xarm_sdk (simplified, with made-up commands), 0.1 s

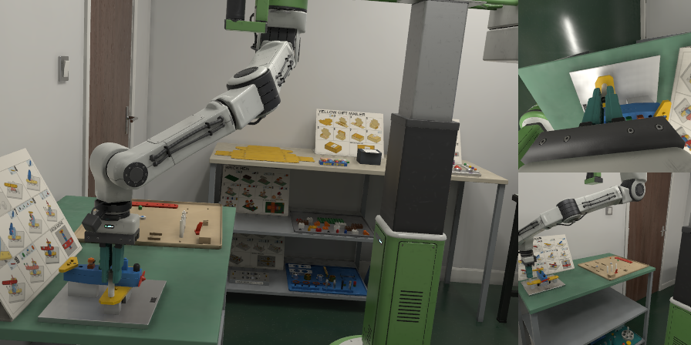R 639 508 94, 0 0 -100, 100 0 0, 11. Base. Camera 383 1546 528, -2 -98 -20, -100 0 7
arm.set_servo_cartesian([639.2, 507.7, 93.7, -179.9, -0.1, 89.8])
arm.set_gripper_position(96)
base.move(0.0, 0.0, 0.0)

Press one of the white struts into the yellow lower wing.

arm.set_servo_cartesian([639.1, 507.7, 85.8, -179.9, -0.1, 89.8])
arm.set_gripper_position(0)
base.move(-0.1, 0.0, 0.0)
